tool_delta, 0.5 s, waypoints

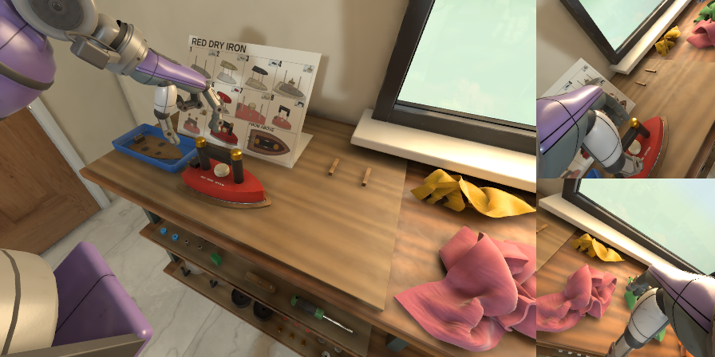R 382 239 49, 0 100 0, 65 0 76, 96, tips 15 -12 123, 21 106 124, 4 106 125, -13 107 122. L -129 227 367, 0 100 0, -80 1 -60, 60, tips 15 -10 124, 24 -84 125, 7 -84 126, -10 -40 66. Base. Head 41 43. Camera 456, 0 68 73, 100 0 0

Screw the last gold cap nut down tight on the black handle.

done
